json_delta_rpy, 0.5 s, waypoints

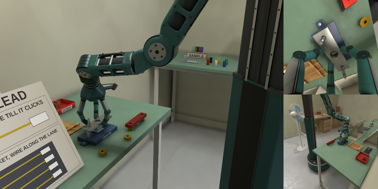R 388 -319 64, -2 0 -100, 27 96 -1, 48, tips 0 -29 152, 32 18 153, -26 15 152. Base. Camera 512 648 514, -29 -90 -34, -95 31 1

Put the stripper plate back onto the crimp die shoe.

{"arm": {"position": {"x": 0.3, "y": -0.4, "z": -9.2}, "rotation": {"roll": -0.1, "pitch": 0.0, "yaw": 0.0}, "grip": 0.33, "thumb": {"thumb_x": 0.0, "thumb_y": -1.6, "thumb_z": 0.0}, "index": {"index_x": 1.2, "index_y": 0.1, "index_z": 0.0}, "middle": {"middle_x": -0.9, "middle_y": 0.4, "middle_z": -0.2}}, "base": {"forward": 0.1, "left": 0.0, "turn_left": 0.0}}
